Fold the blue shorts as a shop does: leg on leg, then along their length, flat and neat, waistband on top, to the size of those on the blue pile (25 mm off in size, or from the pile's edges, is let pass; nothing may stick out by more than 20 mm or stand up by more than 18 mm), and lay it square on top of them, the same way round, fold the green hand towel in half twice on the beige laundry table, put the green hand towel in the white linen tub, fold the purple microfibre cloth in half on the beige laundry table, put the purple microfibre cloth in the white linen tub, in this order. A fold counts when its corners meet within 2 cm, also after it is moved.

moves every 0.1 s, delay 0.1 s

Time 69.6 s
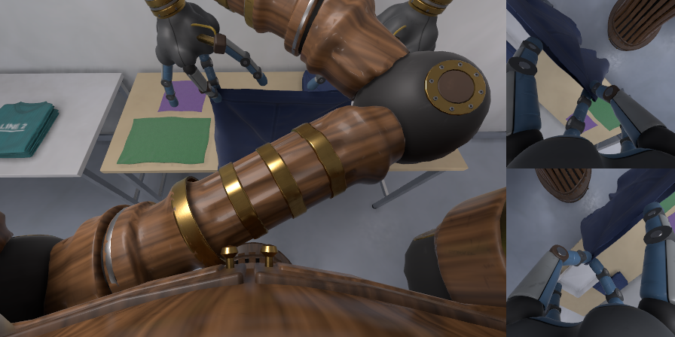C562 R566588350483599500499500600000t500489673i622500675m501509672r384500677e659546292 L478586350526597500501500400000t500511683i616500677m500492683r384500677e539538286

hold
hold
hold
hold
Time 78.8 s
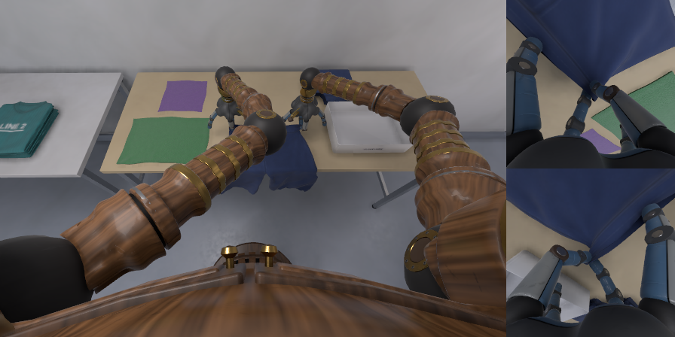C562 R564705419509600500499500600000t500489673i620501676m501509672r384500677e611599336 L476702419500600500502500400000t500511683i616500677m500492683r384500677e506597324

hold
hold
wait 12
B503500500
B507500500
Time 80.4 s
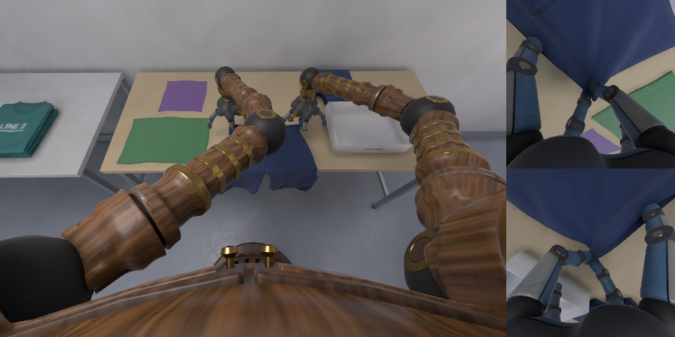C562 R564705419509600500499500600000t500489673i620501676m501509672r384500677e611599336 L476702419500600500502500400000t500511683i616500677m500492683r384500677e506597324

B511500500
B515500500
B519500500
B523500500
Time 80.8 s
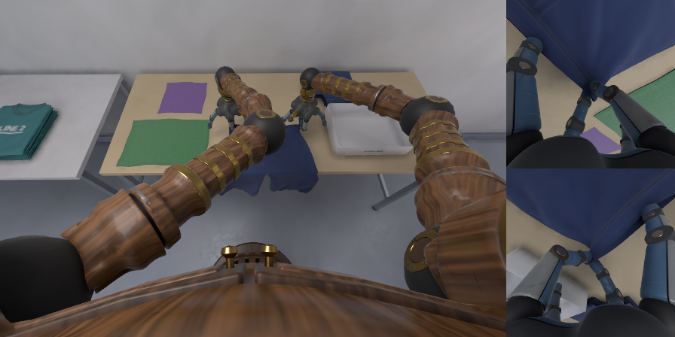C562 R564705420509600500499500600000t500489673i620501676m501509672r384500677e611599337 L476702419500600500502500400000t500511683i616500677m500492683r384500677e506597325

B526500500
B528500501
B531500501
B534500500
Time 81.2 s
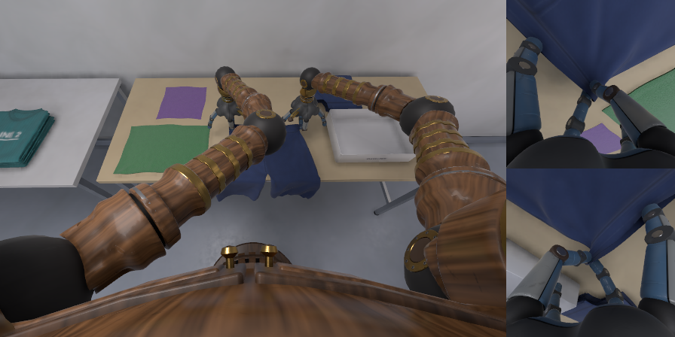C562 R564705420509600500499500600000t500489673i620501676m501509672r384500677e611599336 L475702419500600500502500400000t500511683i616500677m500492683r384500677e506597325

B536500500
B538500500
B540500500
B541500500
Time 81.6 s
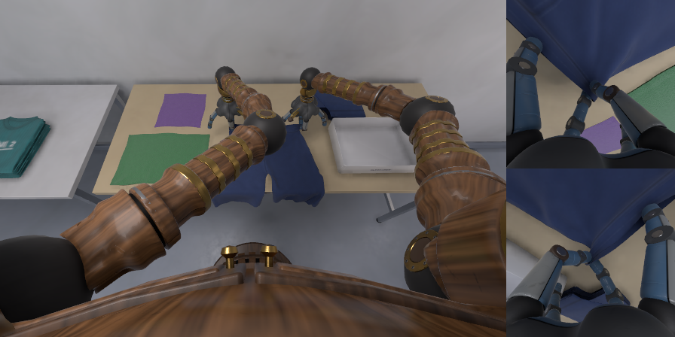C562 R564705420509600500499500600000t500489673i620501676m501509672r384500677e611599336 L476702419500600500502500400000t500511683i616500677m500492683r384500677e506597325

B542500501
B542500501
B542500500
B542500500
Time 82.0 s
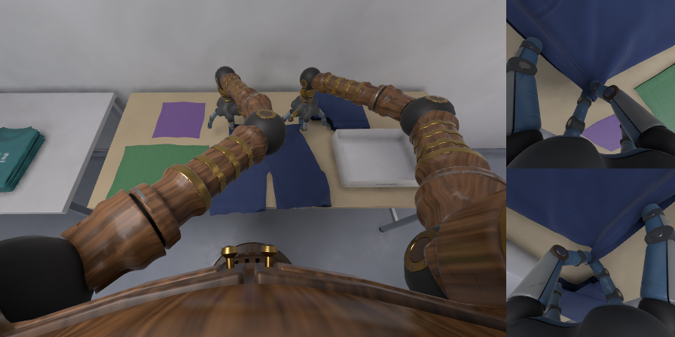C562 R564705420509600500499500600000t500489673i620501676m501509672r384500677e611599336 L475702419500600500502500400000t500511683i616500677m500492683r384500677e506597324

B541500500
B540500500
B539500500
B537500501
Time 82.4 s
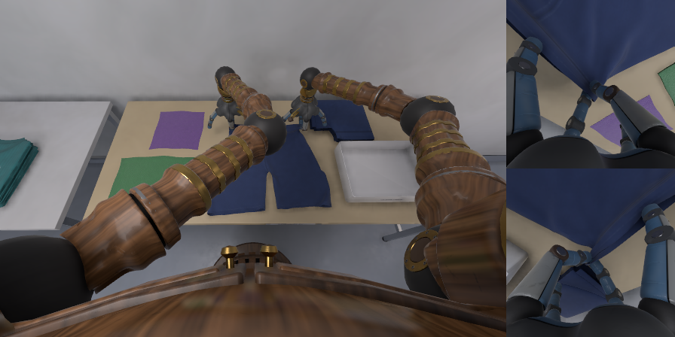C562 R564705419509600500499500600000t500489673i620501676m501509672r384500677e611599336 L475702419500600500502500400000t500511683i616500677m500492683r384500677e506597324

B534500501
B532500500
B529500500
B526500500
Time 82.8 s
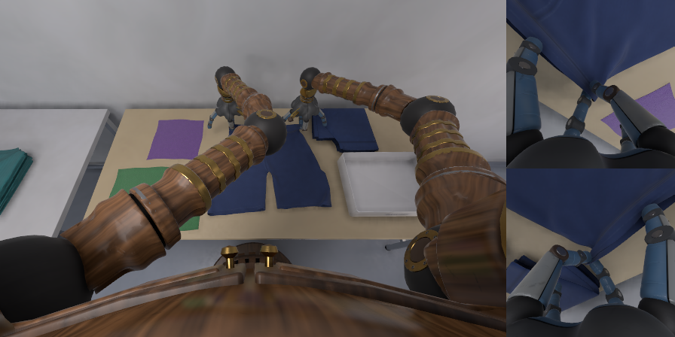C562 R564705419509600500499500600000t500489673i620501676m501509672r384500677e611599336 L475702419500600500502500400000t500511683i616500677m500492683r384500677e506597324

B523500500
B520500500
B516500500
B512500500
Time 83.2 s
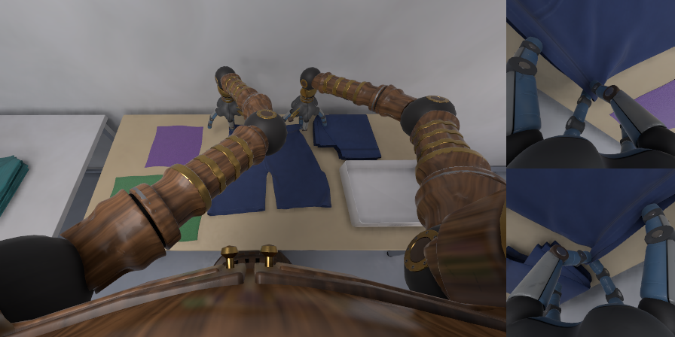C562 R564705419509600500499500600000t500489673i620501676m501509672r384500677e611599335 L476702419500600500502500400000t500511683i616500677m500492683r384500677e506597324

B508500500
hold
hold
R499497498 L499498498
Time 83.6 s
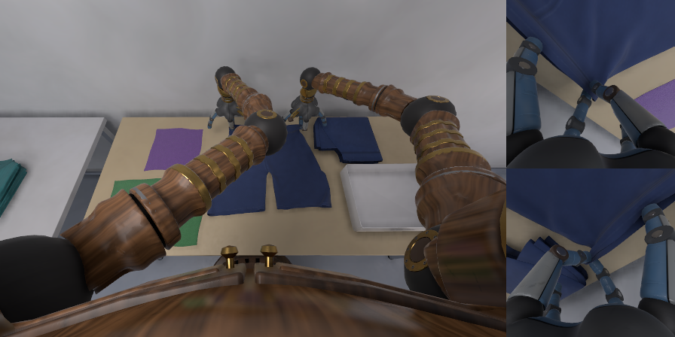C562 R564705419509600500499500600000t500489673i620501676m501509672r384500677e611599335 L476702418500600500502500400000t500511683i616500677m500492683r384500677e507597323

R499498499500500500500
Ri498499501 L498500500500500500500
hold
L498499499
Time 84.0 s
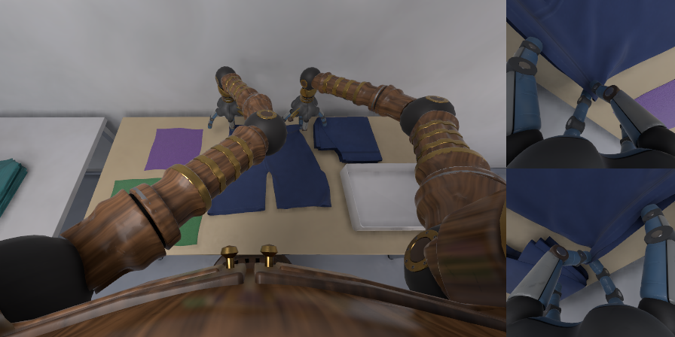C562 R564705420508600500499500600000t500489673i619501676m501509672r384500677e611599336 L476702419500600500502500400000t500511683i616500677m500492683r384500677e506597324

hold
R500497498
hold
hold
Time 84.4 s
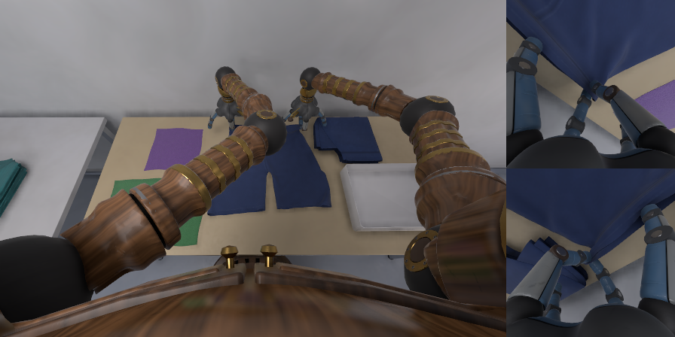C562 R564705419508600500499500600000t500489673i619500676m501509672r384500677e611599336 L476702419500600500502500400000t500511683i616500677m500492683r384500677e506597324

hold
R499499500 L498501500
R499500500 L498504500
R499501500 L498506501
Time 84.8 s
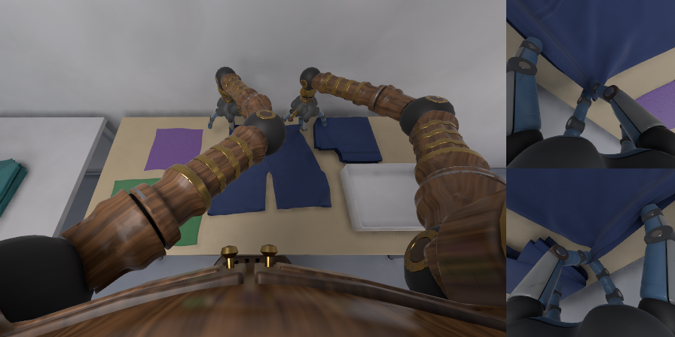C562 R564705420508600500499500600000t500489673i618500676m501509672r384500677e611599336 L476703419500600500502500400000t500511683i616500677m500492683r384500677e506598324

R500502501 L498508501
R500503501 L498510501
R499504501 L498511501
R499504501 L498512502
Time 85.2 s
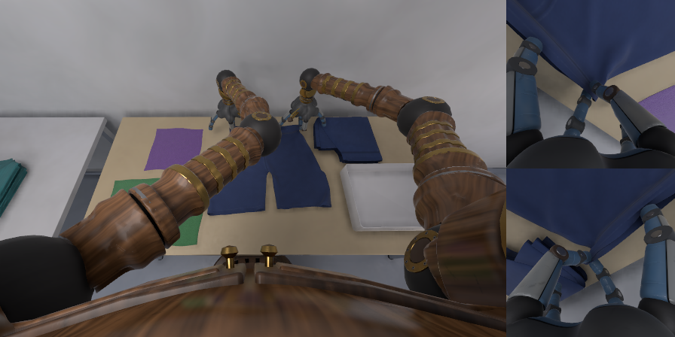C562 R564707420508600500499501600000t500489673i618500676m501509672r384500677e610600336 L476707420500600500502500400000t500511683i616500677m500492683r384500677e504600325

R499504501 L498512502
R500504502 L498512502500501500500
R499504502 L498511501
R499503501 L498510501
